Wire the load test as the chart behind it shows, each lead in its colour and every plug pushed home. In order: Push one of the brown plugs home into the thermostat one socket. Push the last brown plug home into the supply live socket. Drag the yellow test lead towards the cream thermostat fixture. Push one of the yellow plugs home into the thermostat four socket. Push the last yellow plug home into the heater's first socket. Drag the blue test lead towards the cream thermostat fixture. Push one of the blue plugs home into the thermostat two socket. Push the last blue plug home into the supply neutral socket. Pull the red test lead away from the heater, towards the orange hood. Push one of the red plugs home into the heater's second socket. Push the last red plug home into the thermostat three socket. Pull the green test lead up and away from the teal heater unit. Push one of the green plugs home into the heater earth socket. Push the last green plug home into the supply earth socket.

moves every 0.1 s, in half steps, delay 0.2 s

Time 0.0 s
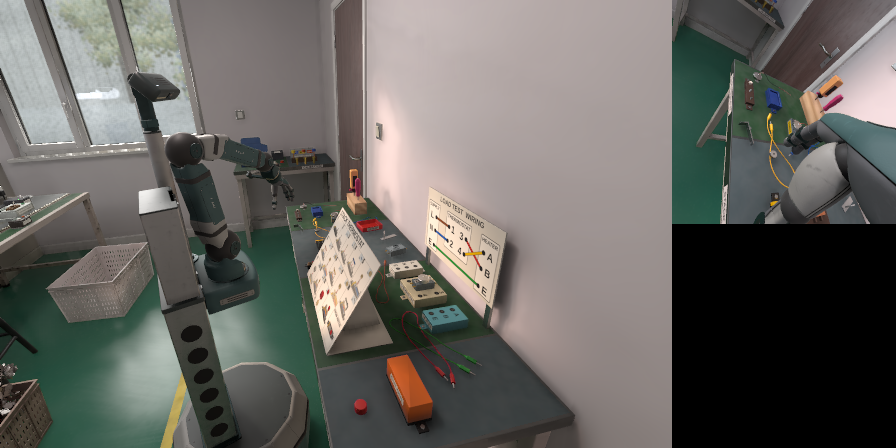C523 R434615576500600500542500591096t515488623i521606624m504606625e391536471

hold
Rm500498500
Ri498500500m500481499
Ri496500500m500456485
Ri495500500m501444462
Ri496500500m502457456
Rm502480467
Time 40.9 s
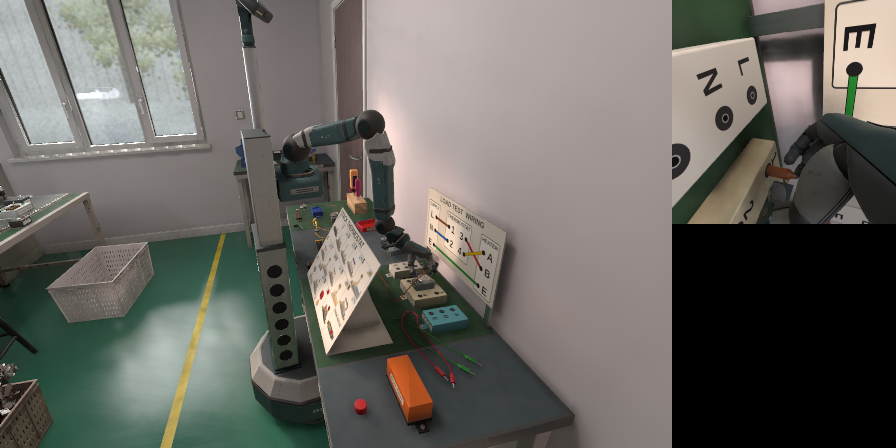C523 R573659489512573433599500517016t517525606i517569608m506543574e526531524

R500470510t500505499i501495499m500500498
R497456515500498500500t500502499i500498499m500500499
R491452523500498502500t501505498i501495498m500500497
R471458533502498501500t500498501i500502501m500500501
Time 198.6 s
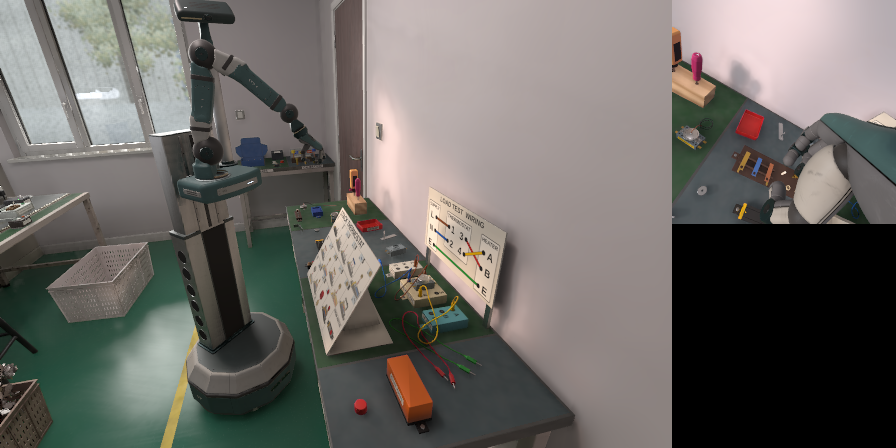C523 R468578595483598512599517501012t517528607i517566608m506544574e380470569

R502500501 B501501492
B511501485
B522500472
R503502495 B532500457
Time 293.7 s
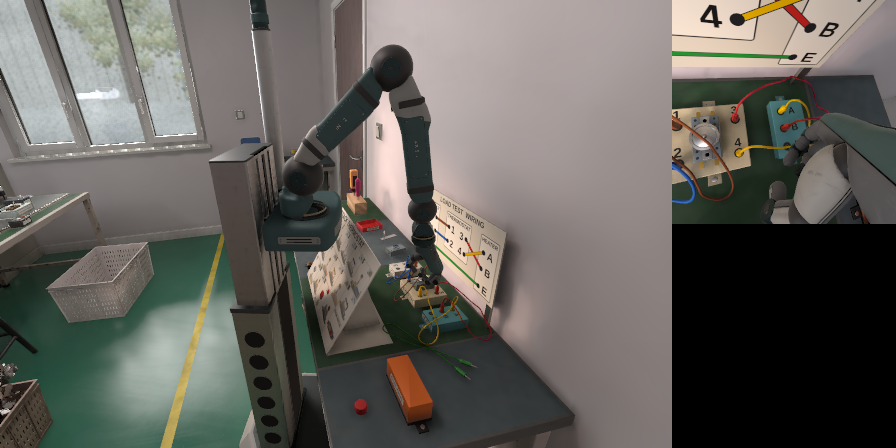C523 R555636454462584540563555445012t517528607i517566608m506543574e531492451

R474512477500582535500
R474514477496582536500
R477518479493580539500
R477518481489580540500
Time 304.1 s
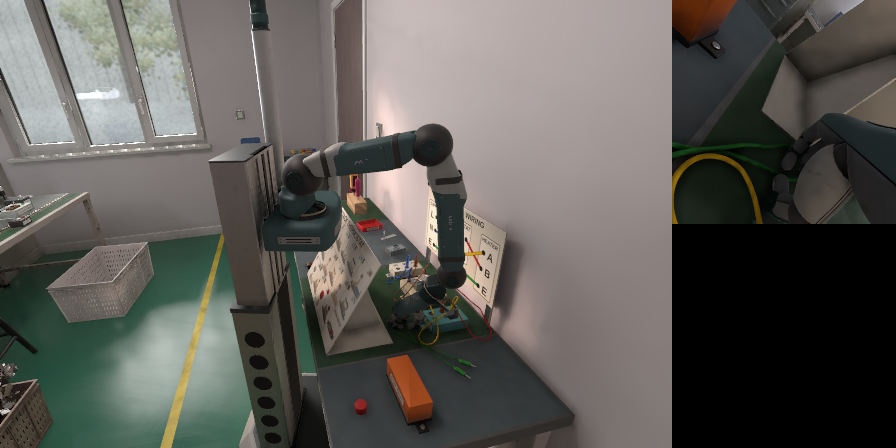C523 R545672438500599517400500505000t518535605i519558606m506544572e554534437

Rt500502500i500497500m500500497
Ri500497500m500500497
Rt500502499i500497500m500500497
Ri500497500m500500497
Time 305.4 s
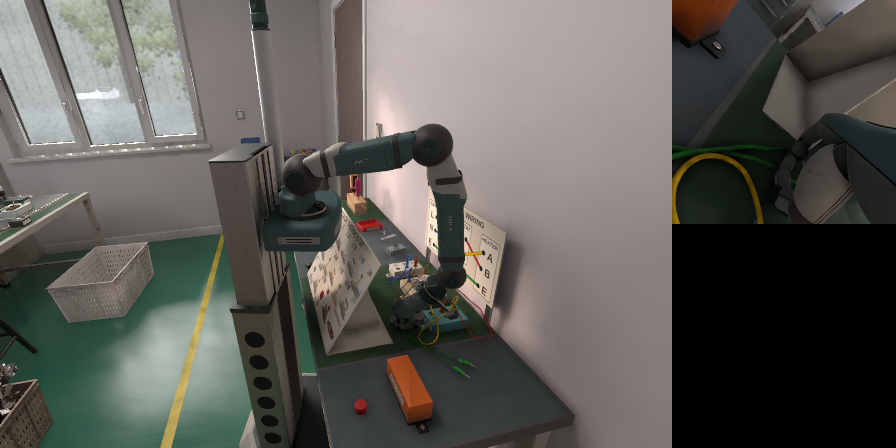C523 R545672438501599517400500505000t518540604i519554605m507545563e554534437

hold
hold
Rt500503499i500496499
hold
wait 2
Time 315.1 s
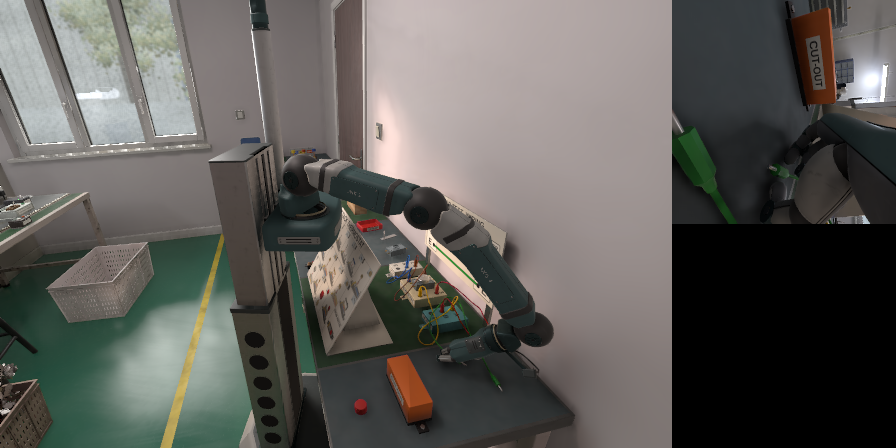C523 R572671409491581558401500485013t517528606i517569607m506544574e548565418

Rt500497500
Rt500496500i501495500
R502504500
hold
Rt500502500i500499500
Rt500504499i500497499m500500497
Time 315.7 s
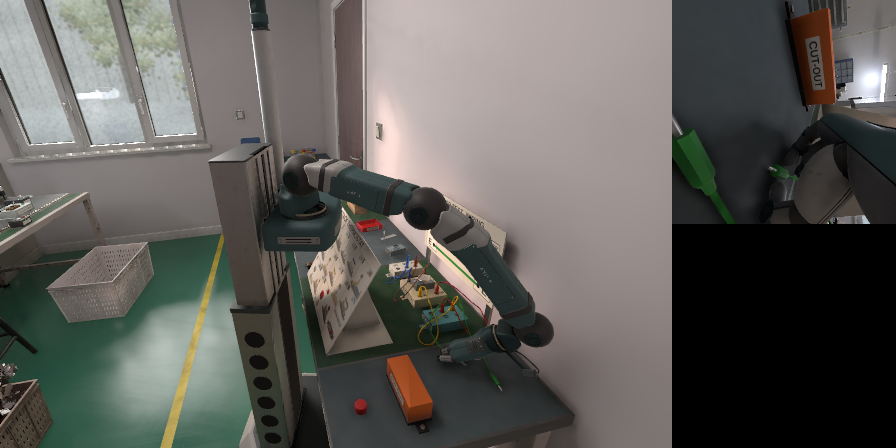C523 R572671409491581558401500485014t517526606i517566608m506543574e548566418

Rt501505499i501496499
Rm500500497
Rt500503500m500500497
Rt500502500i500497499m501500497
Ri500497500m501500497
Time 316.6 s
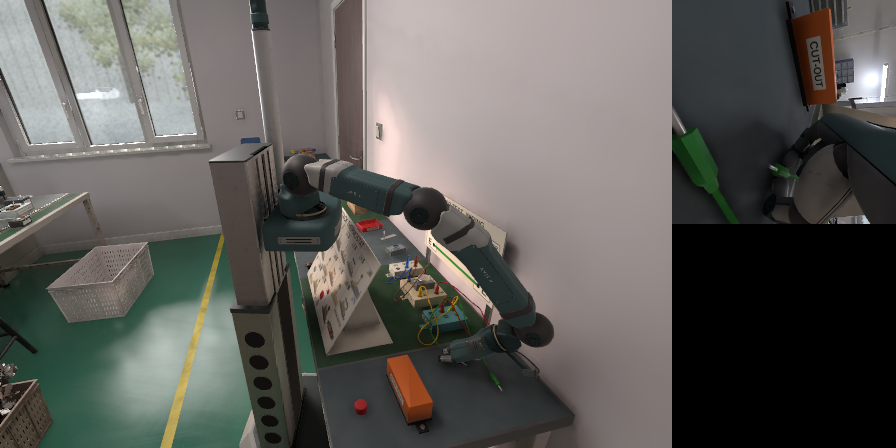C523 R572671409491581558401500485006t517532605i518562606m507544568e548566418

Rt501502499
Rt500502499i500496499m500501498
Rt500502499
Rt500502500m500501499
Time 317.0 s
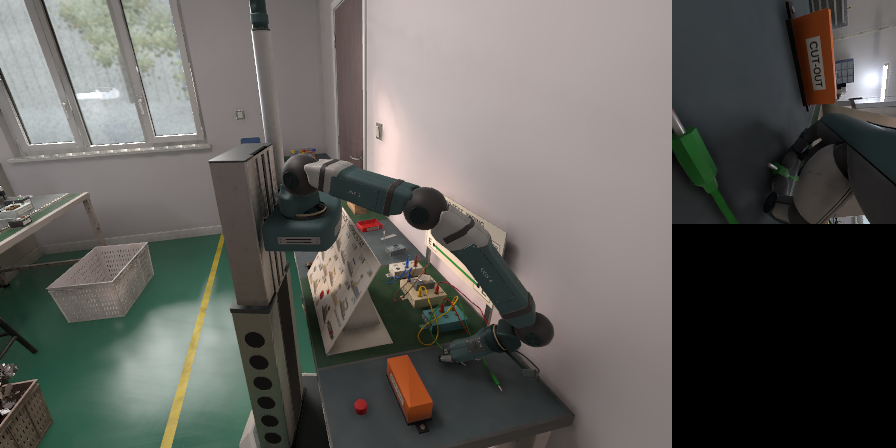C523 R572671409491581558401500485004t518533605i519561607m506544564e548566418

Rt500503500i501496499
Rt500503499i501495499
Rt500504499
hold
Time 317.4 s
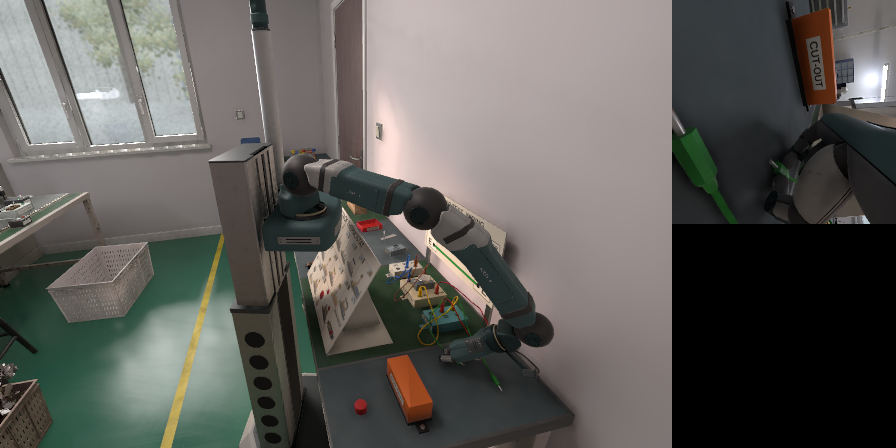C523 R572671409491581558401500485003t518534605i518560607m506545563e548566418

Ri501495498
hold
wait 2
R500496500t501505498i501493497
R500486500
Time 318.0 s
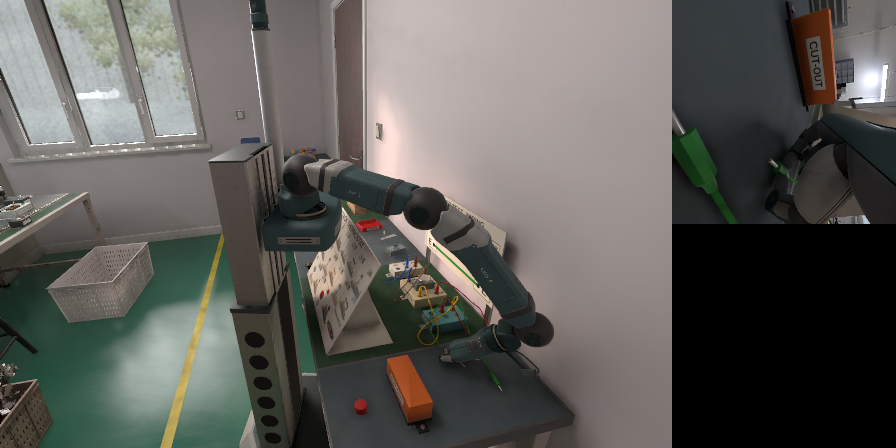C523 R572671409491581558401500485002t518535605i518560607m506545563e548566418

R499472502499498496500
R499460506498496490500t500502500i501496499
R497450513498492484500t499501501i500497499
R496440519497490480500m500500501
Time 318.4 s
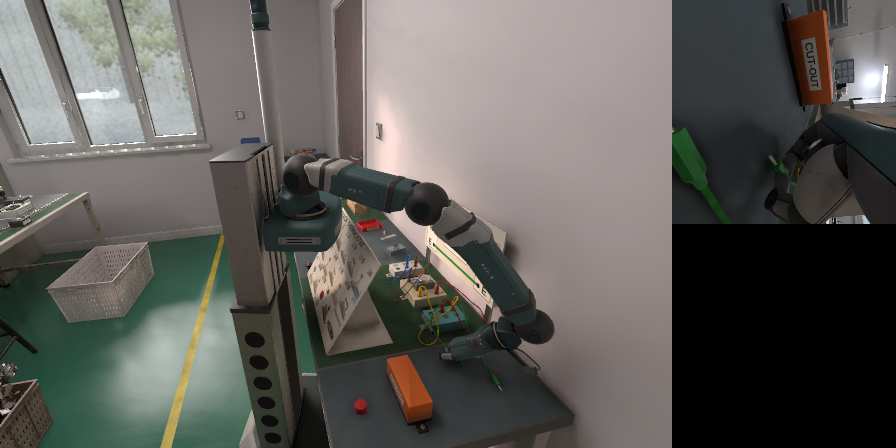C523 R572668409492581558401501485001t518536605i518559607m506545563e548561417

R495434522497488476500t499501500
R495434522497488476500t500503498i501495497
R495436522495488477500t500504498
R496438519495488479500i501494497m500500499
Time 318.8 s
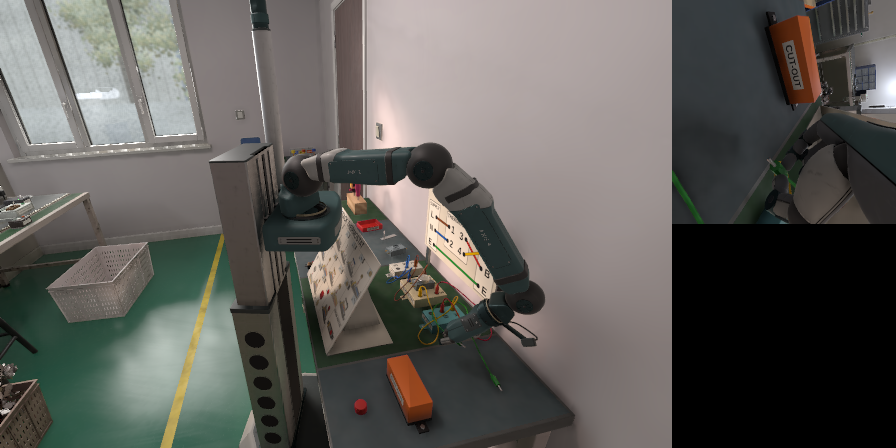C523 R572656412500583556404515478002t518535606i518559608m506545563e548538419

R495448515498490482500t500505498i501494496
R496462511499492486500i501493496
R499480506t500505498
R500494502500498498500
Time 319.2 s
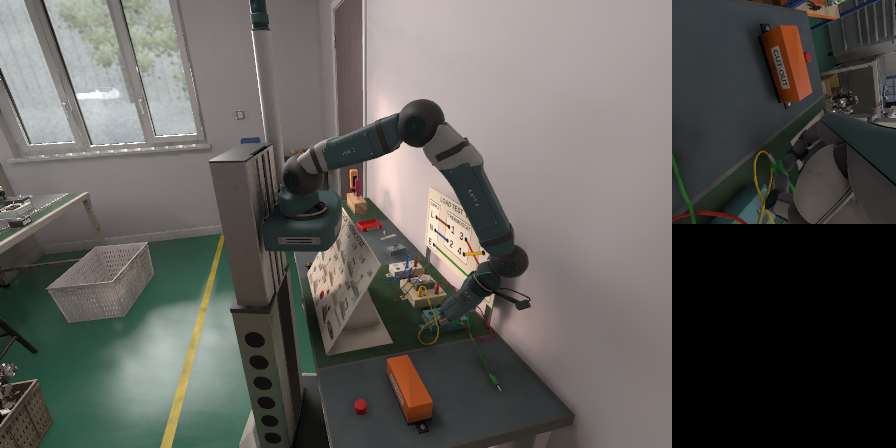C523 R571643416509584553410530469001t518536605i518558608m506545563e543518424

R500500500t500502500i501495497
Rt500501501i501496498
R500498500t499501500m500500501
R500492502499498496500t499502499i501495497
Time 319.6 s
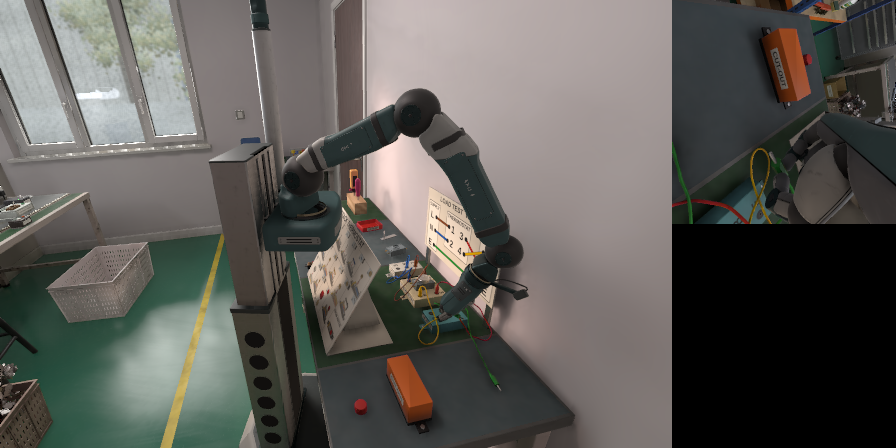C523 R571640417511584553411532467000t518536605i518558608m506545563e541514426

R503484503498494492500
R504472507497492486500
R504462509496488482500
R505454511495486481500
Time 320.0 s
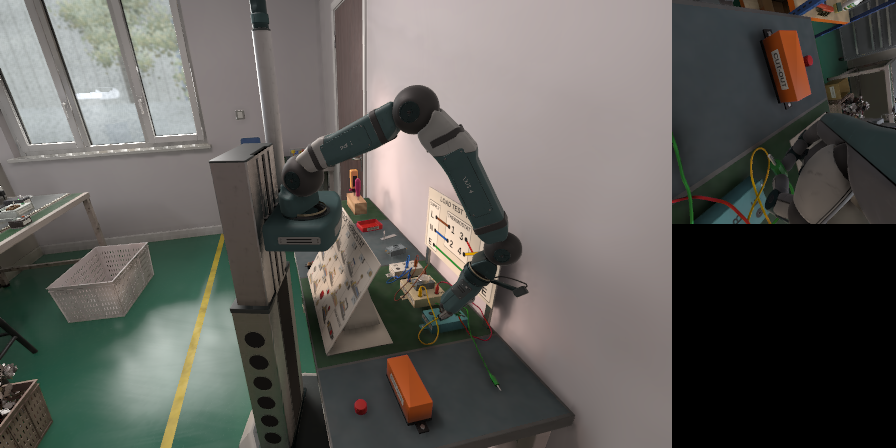C523 R571639417513584553413535465001t518535606i518558608m506545563e540512426

R507452511495486479500
R508448508495484477500m500500499
R508442508494482473500t500504499
R510430506491480469500i501494496
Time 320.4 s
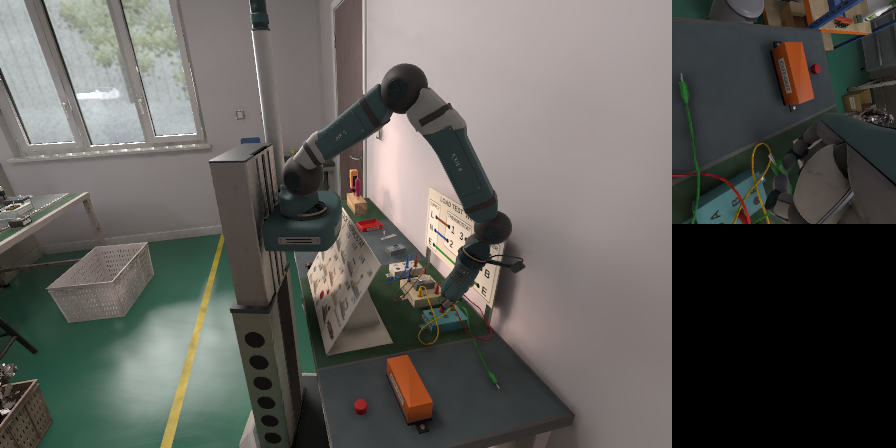C523 R573630420520584551423546456001t518535606i518558608m506545564e534501431

R513420501488478468500t500505498i501493495
R514412497488478466500t500506498i502492495
R515410492486478466500t500507497i502491494
R514410491484478467500
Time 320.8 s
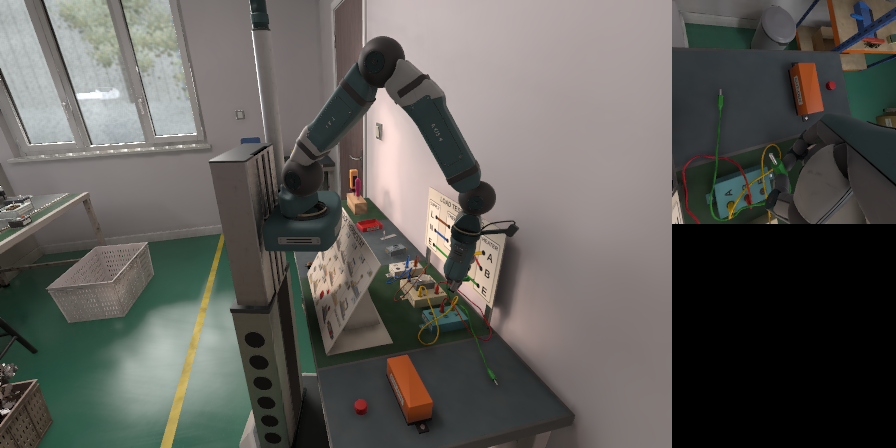C523 R576615421531581549442557442001t518536605i518558608m506545563e522487437

R516410488482478467500i502490494
R516410482480480468500
R517410477481482470500
R518412471480484474500t500504499i501493495
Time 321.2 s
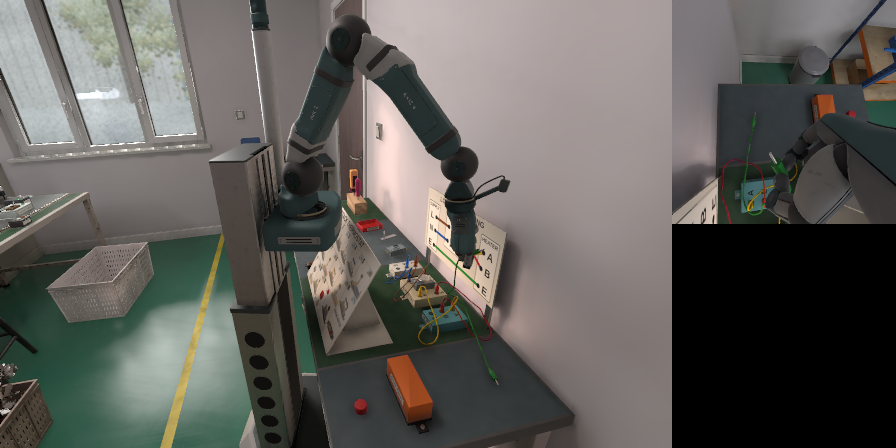C523 R579595419543578546468561427000t518536605i519558608m506545563e505476445

R519414467480486476500t499501501i500495497
R518416463478488476500
R516418461479490478500
R516420461479490480500t500503499
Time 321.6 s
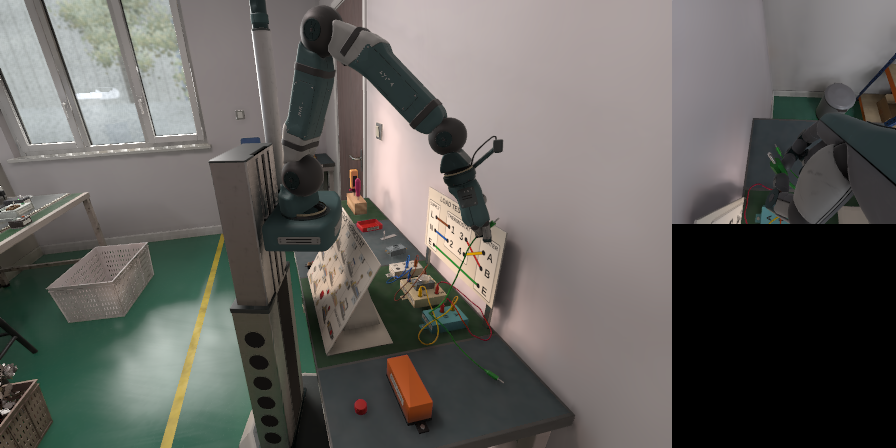C523 R583576412553575540489553416000t518536606i519558608m506545563e492472450

R516422463477490481500
R514424464477490481500
R512424464477492483500
R512426464478492485500
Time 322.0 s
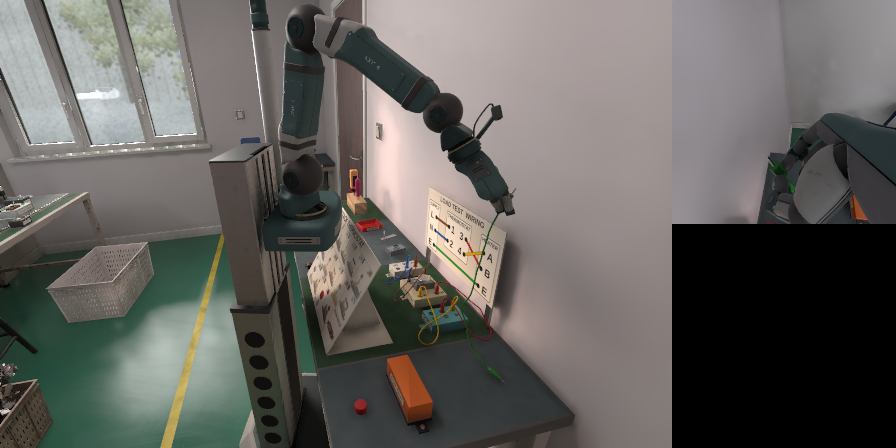C523 R587558404561572532503538408001t517535607i518558608m506545563e484470454

R513432466478494485500
R512442471480494486500
R507450478483496490500
R506458480486496491500
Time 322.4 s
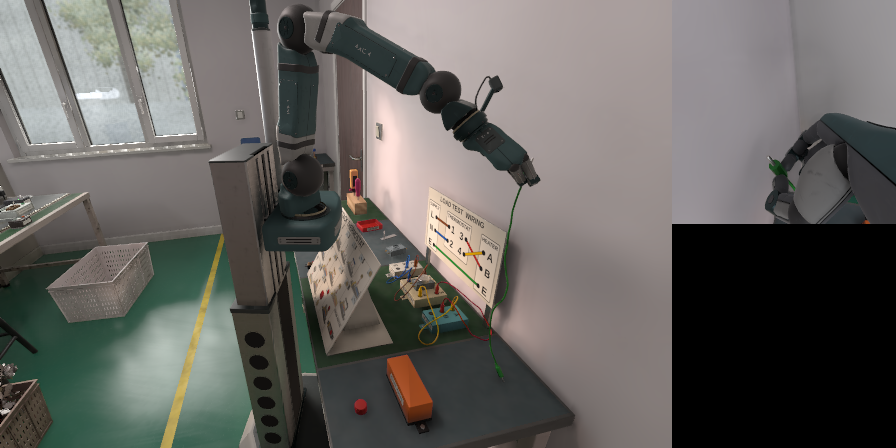C523 R590542396568569524512521403001t517535606i518558608m506545563e479469456

R506466482488498493500
R505470485488498494500
R505468486488498494500
R504472489490498494500
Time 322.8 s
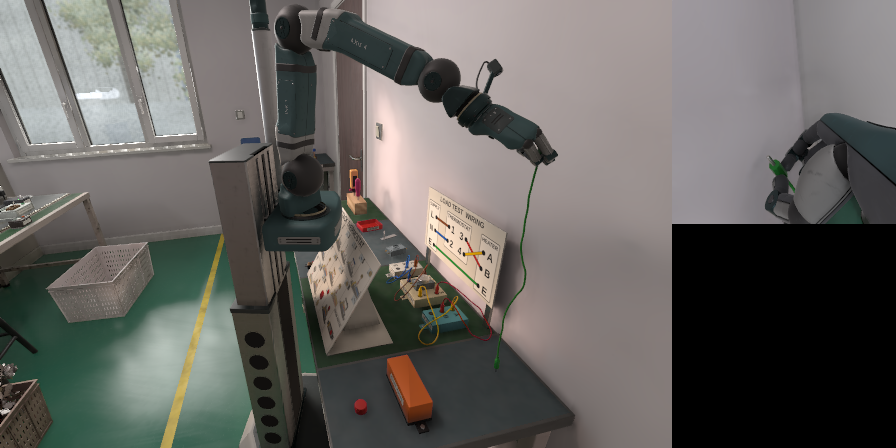C523 R592533392572567518516509402001t517535606i518558608m506545563e478469457

R502480491493500496500
R501490494
hold
hold
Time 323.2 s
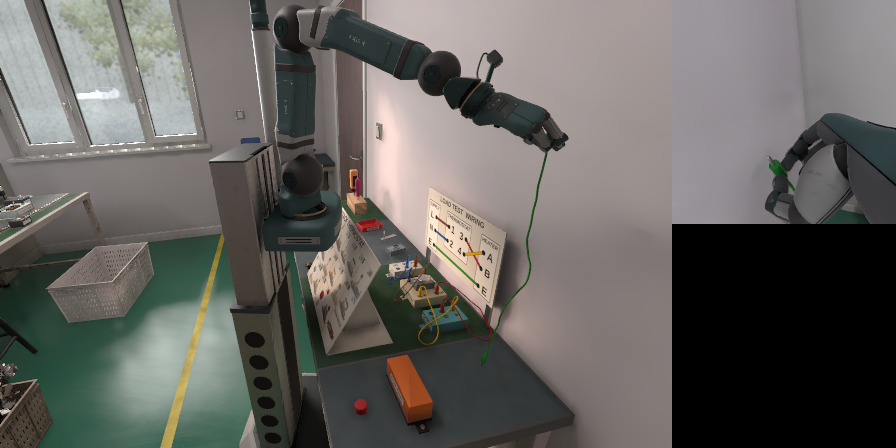C523 R593527389574566514517502402001t517535606i518558608m506545563e477469457

hold
hold
hold
hold
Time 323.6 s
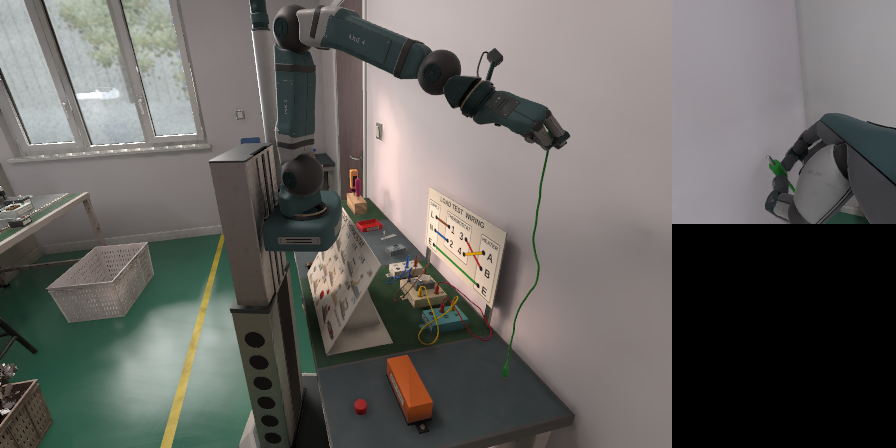C523 R593527389574565514517501402001t517535606i518558608m506545563e477469457

hold
hold
hold
hold
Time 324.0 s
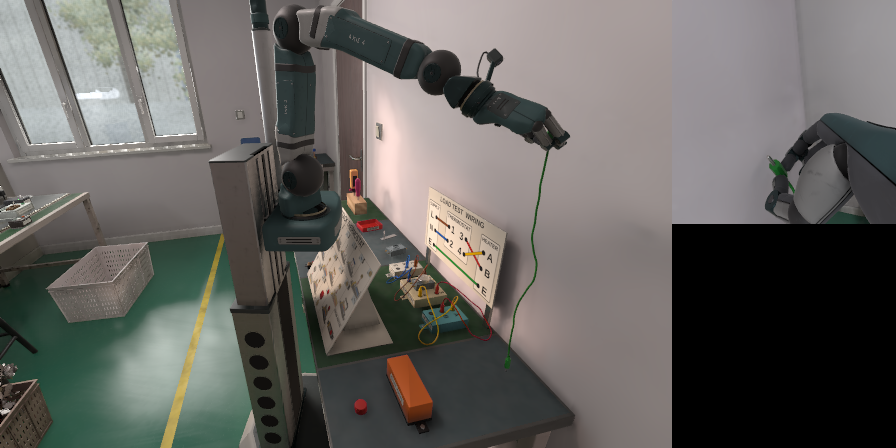C523 R593527389574565514517501402001t517535606i518558608m506545563e477469457

hold
hold
hold
hold
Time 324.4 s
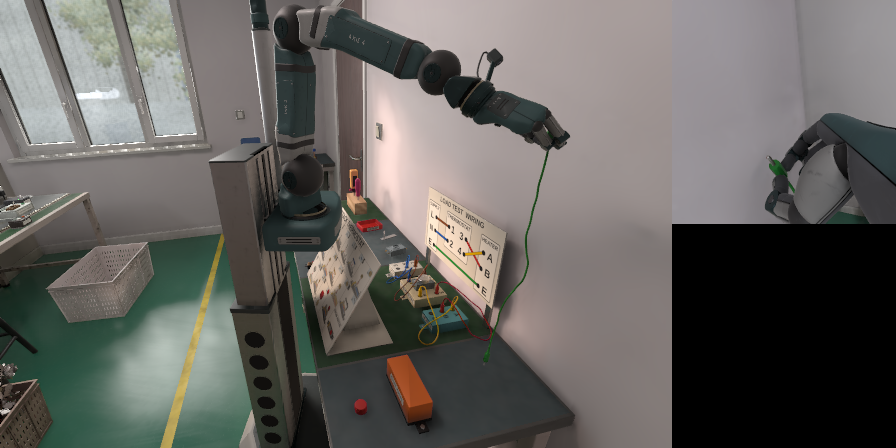C523 R593527389574565514517501402001t517535606i518558608m506545563e477469457

hold
hold
hold
hold
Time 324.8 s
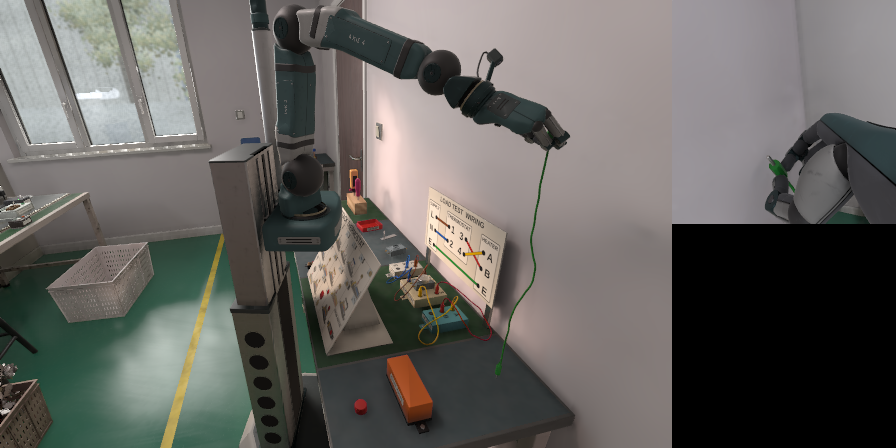C523 R593527389574565514517501402001t517535606i518558608m506545563e477469457

hold
hold
hold
hold
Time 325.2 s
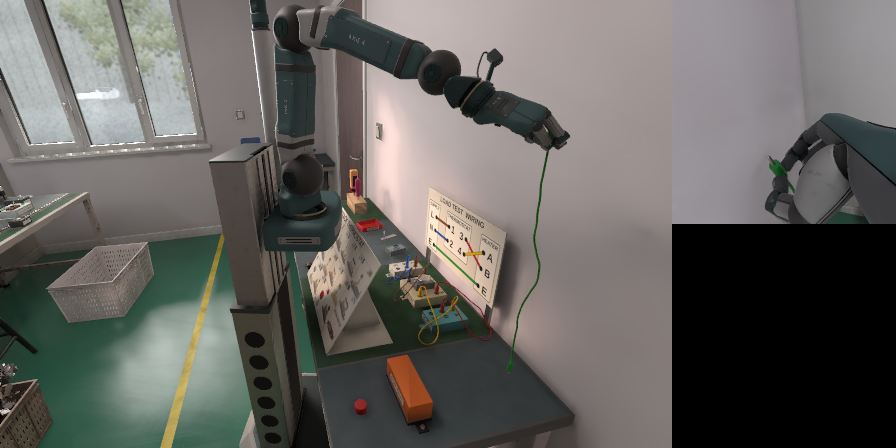C523 R593527389574565514517501402001t517535606i518558608m506545563e477469457

hold
hold
hold
hold
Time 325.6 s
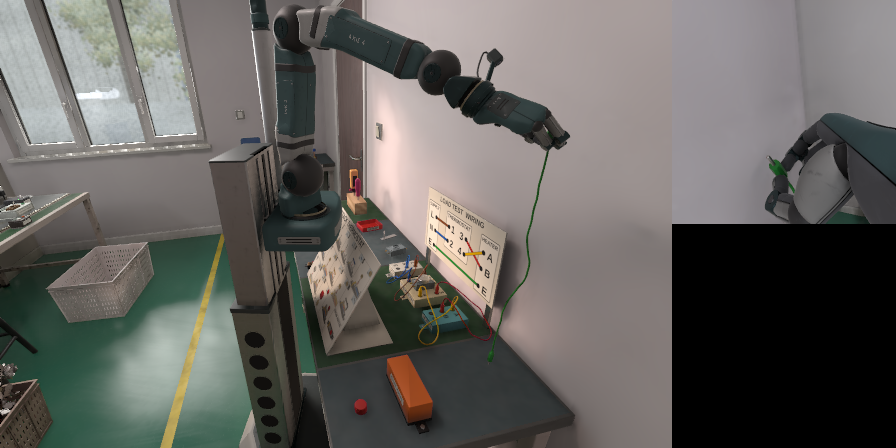C523 R593527389574565514517501402001t517535606i518558608m506545563e477469457

hold
hold
hold
hold
